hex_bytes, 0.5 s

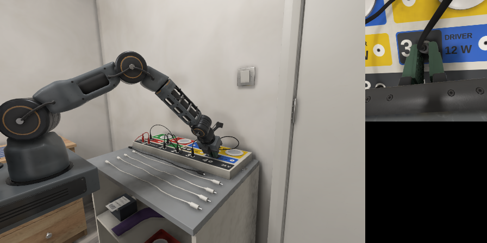R 138 299 760, 35 81 48, 81 0 -59, 12. Base. Camera 1140, -1 18 98, 100 3 0

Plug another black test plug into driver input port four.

80F7FA7B6800800800B6D800800800
